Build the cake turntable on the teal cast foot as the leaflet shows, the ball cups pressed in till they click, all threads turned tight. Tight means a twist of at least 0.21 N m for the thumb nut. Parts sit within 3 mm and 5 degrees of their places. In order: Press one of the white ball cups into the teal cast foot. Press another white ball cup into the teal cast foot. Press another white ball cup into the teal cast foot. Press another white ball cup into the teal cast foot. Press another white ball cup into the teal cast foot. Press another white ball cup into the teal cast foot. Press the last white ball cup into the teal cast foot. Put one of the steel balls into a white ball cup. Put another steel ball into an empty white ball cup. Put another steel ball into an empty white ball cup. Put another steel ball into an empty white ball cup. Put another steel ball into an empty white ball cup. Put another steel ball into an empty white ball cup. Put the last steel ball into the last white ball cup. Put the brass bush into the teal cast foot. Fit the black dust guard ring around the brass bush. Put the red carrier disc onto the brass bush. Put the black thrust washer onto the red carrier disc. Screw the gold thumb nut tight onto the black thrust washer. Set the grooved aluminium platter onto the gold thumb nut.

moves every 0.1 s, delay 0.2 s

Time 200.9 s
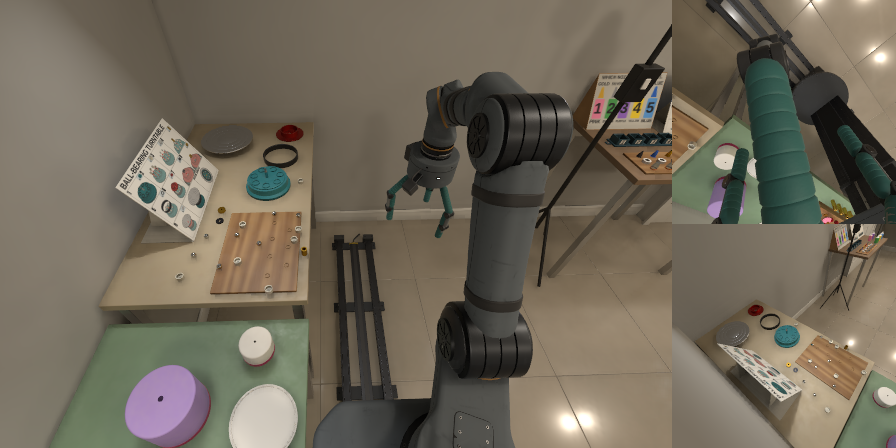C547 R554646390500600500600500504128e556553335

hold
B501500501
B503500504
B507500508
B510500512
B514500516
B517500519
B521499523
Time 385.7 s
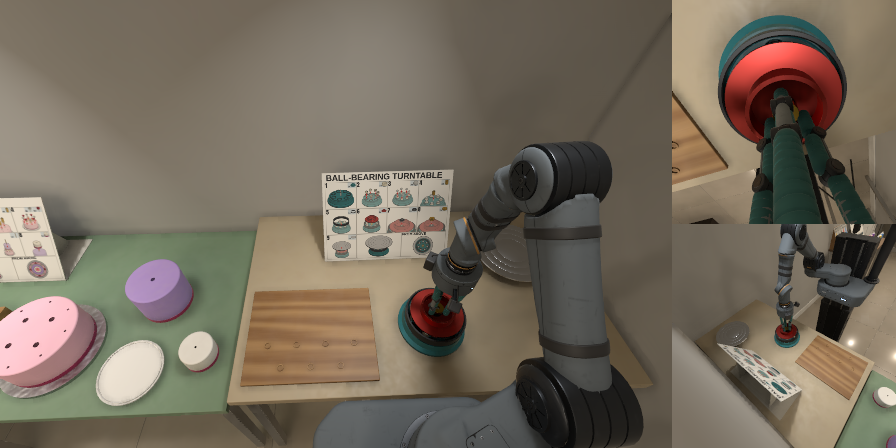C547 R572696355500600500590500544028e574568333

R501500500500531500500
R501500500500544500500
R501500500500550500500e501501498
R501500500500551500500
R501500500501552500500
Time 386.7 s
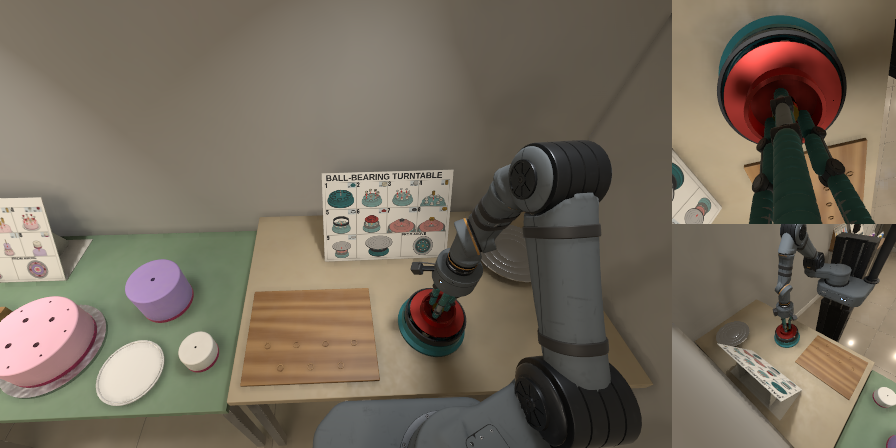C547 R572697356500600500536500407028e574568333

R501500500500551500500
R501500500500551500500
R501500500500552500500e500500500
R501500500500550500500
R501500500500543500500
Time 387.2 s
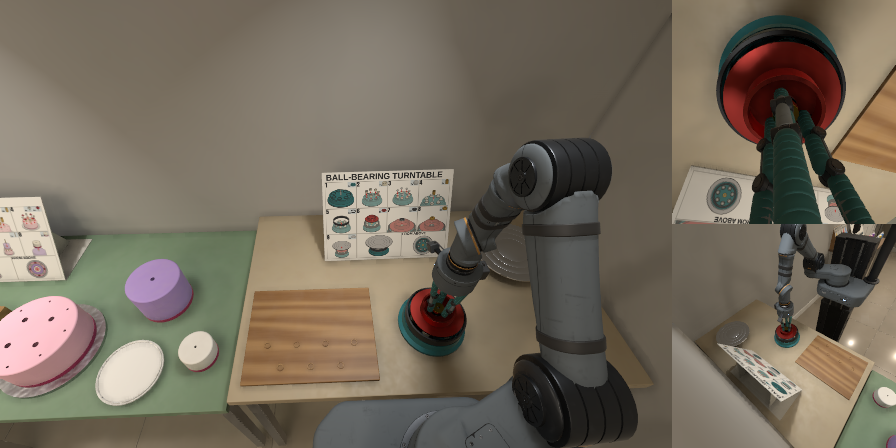C547 R572696355500600500452500412028e574567333

R501500500500531500510
R501500500500506500500
R501500500500480500500
R500500500500462500500
R499500500500452500500e501501496
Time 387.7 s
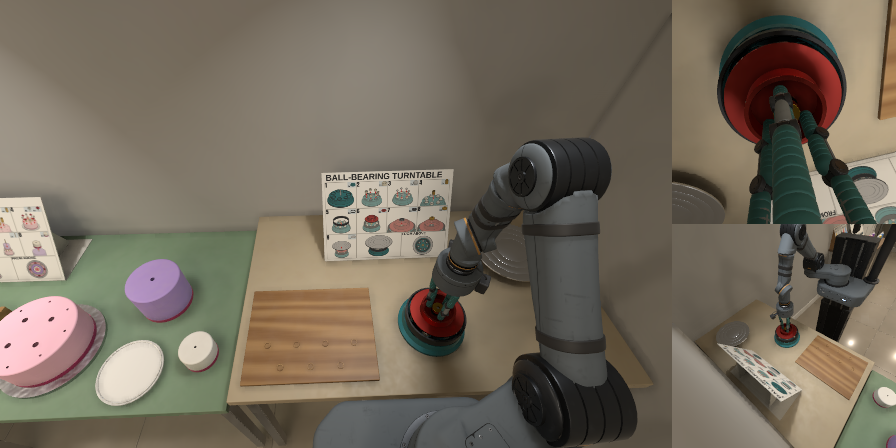C547 R572696355500600500417500444038e574567334

R499500500500449500500
R500500499500449500500
R500500500500449500500
R500500501500448500500
R500500500500448500500
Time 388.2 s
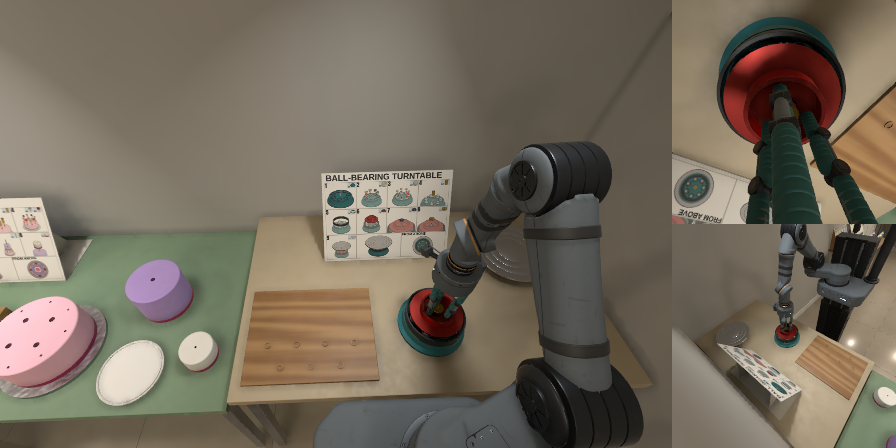C547 R572697355500600500502500400038e574568333

R500500500500449500500
R500500500500449500500
R500500500500449500500
R500500500500449500500
R500500500500449500500
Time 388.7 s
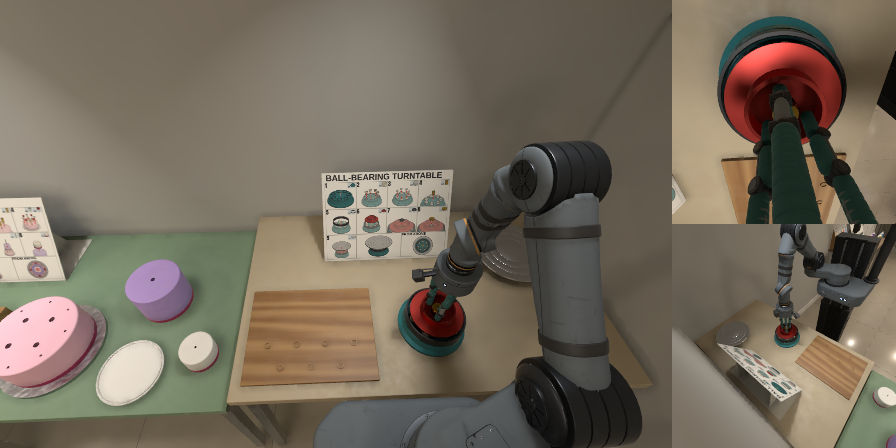C547 R572697355500600500578500438038e574568333

R500500500500448500500
R500500500500448500500
R500500500500449500500
R500500500500449500500
R500500500500449500500
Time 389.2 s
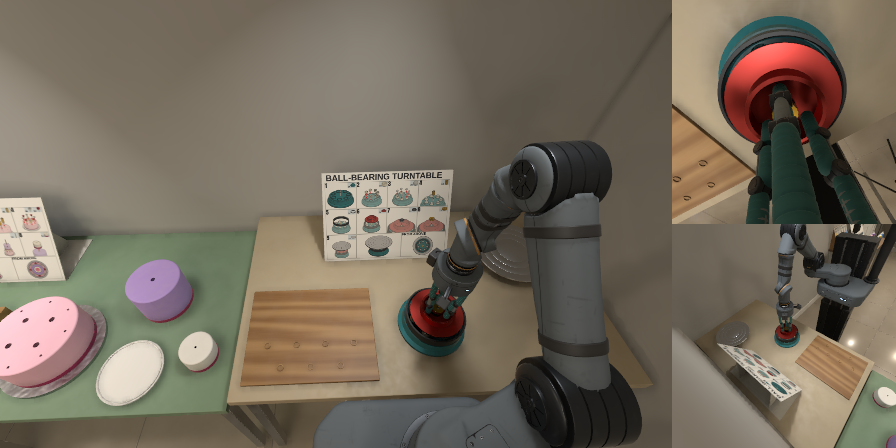C547 R572697356500600500596500529038e574568333

R500500500500449500500e501502497
R500500500500449500500
R500500500500448500500
R500500500500448500500
R500500500500449499500
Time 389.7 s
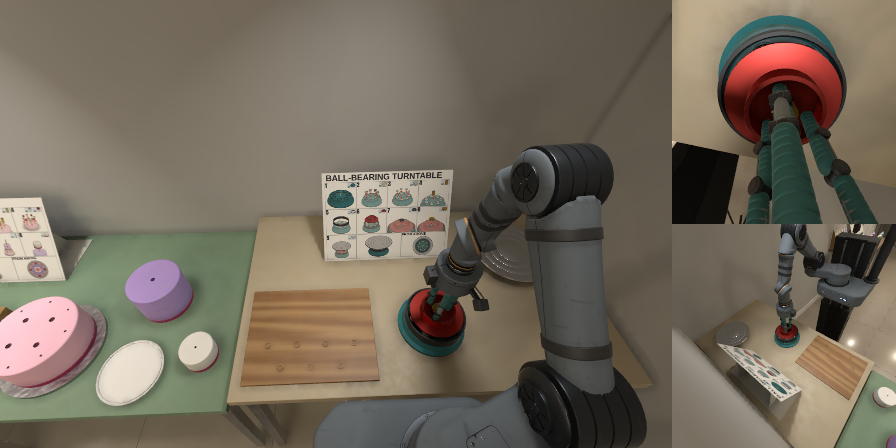C547 R572697356499600500521500598038e575568333

R500500500500449499500
R500500500500449500500
R500500500500449500500
R500500500500450500500
R500500500500457500500
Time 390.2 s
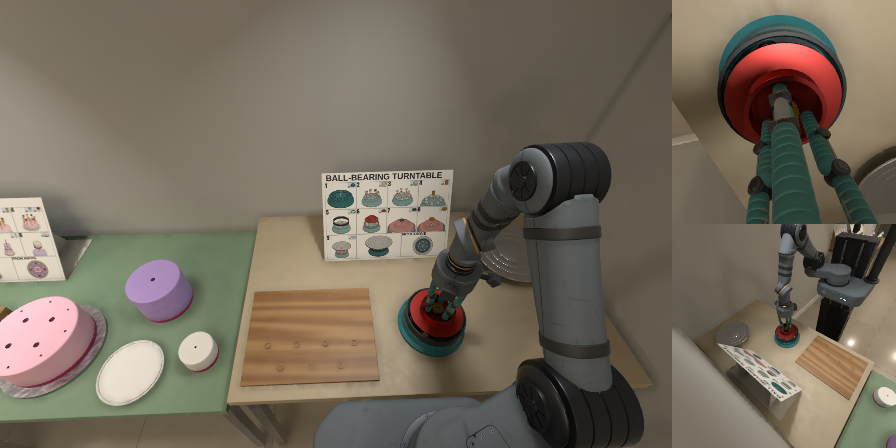C547 R572697355500600500439500579038e574568333

R500500500500467500500e501502496
R500500500500481500500
hold
hold
hold
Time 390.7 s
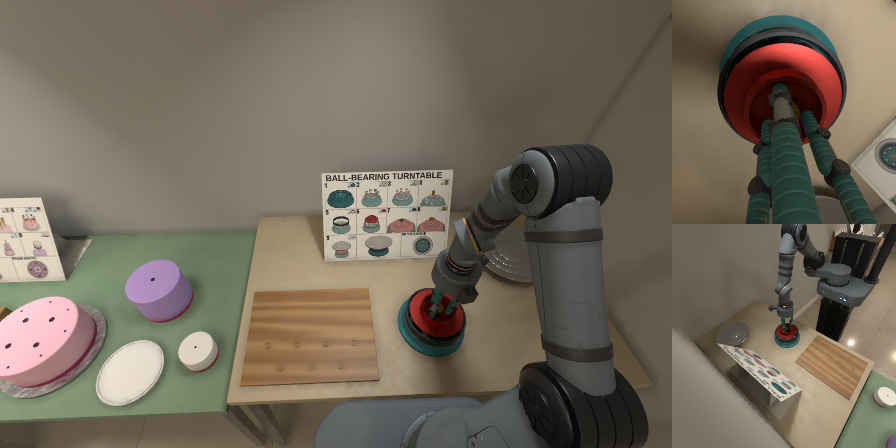C547 R572697355500600500405500530038e574569332

R500500500500513500486
R500500500500528500500
R500500500500540500500
R500500500500547500500
R500500500500550500500
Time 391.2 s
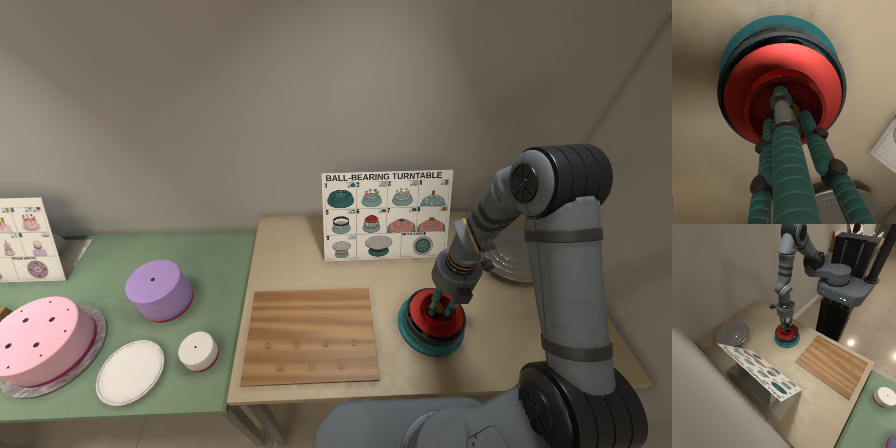C547 R572697356500600500417500556030e574569332

R500500500500551500500
R500500500500552500495
R500500500500552500500
R501500500500552500500
R501500500500552500500
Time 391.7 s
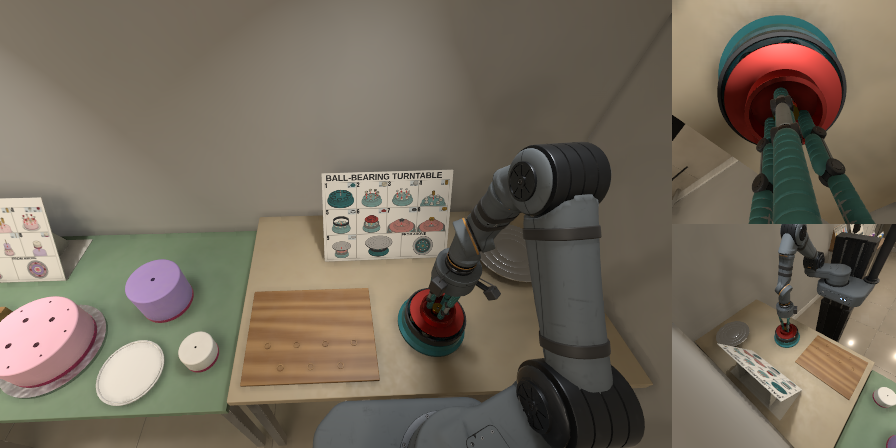C547 R572697355500600500497500600028e574568333

R501500500500551500500
R501500500500549500500e501502498
R501500500500537500500
R501500500500524500500
R501500500500519500500
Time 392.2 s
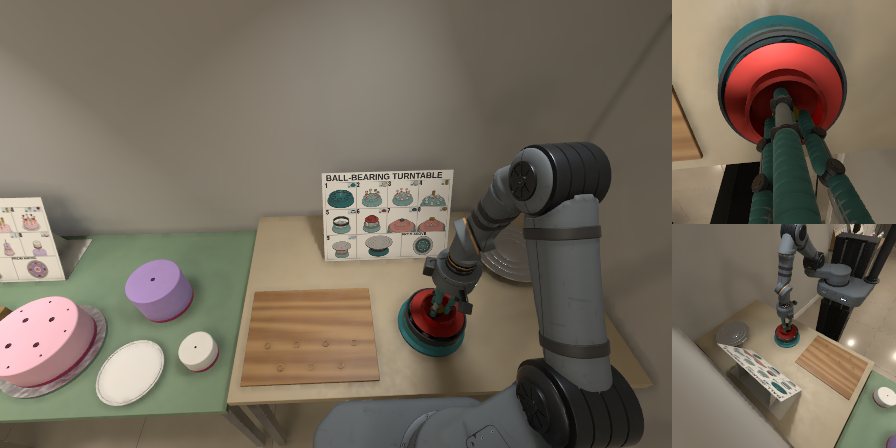C547 R572697355500600500578500562028e574568333

R501500500500517500500
R501500500500517500500
R501500500500519500500
R501500500500531500500
R501500500500544500500
